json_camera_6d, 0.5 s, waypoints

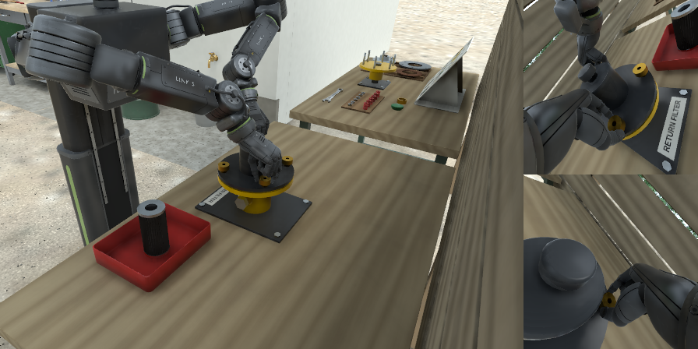R 8 8 840, -4 85 52, 97 15 -18, 11, tips 10 23 104, 14 55 105, 5 38 53, -8 36 47, -18 35 42. L -32 -73 974, -3 86 51, -47 -46 75, 11, tips 16 -24 104, 14 -56 105, 6 -38 52, -9 -36 47, -19 -35 43. Base. Camera 572, 4 -86 -51
{"right": {"position": [0.008, 0.008, 0.840], "rotation": [0.228, -0.498, 0.837, 0.973, 0.151, -0.176], "gripper": 0.011, "thumb": [0.010, 0.023, 0.104], "index": [0.014, 0.055, 0.105], "middle": [0.005, 0.038, 0.053], "ring": [-0.008, 0.036, 0.047], "little": [-0.018, 0.035, 0.042]}, "left": {"position": [-0.032, -0.073, 0.974], "rotation": [-0.883, 0.213, -0.418, -0.468, -0.460, 0.754], "gripper": 0.011, "thumb": [0.016, -0.024, 0.104], "index": [0.014, -0.056, 0.105], "middle": [0.006, -0.038, 0.052], "ring": [-0.009, -0.036, 0.047], "little": [-0.019, -0.035, 0.043]}, "base": [0.000, 0.000, 0.000]}

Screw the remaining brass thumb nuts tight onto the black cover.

{"right": {"position": [0.007, 0.007, 0.840], "rotation": [0.224, -0.498, 0.838, 0.974, 0.150, -0.172], "gripper": 0.000, "thumb": [0.012, 0.026, 0.103], "index": [0.015, 0.051, 0.104], "middle": [0.005, 0.038, 0.053], "ring": [-0.009, 0.035, 0.047], "little": [-0.018, 0.035, 0.042]}, "left": {"position": [-0.034, -0.074, 0.973], "rotation": [-0.849, 0.243, -0.469, -0.527, -0.453, 0.719], "gripper": 0.000, "thumb": [0.015, -0.026, 0.103], "index": [0.014, -0.053, 0.104], "middle": [0.006, -0.038, 0.052], "ring": [-0.009, -0.036, 0.047], "little": [-0.018, -0.035, 0.043]}, "base": [0.000, 0.000, 0.000]}
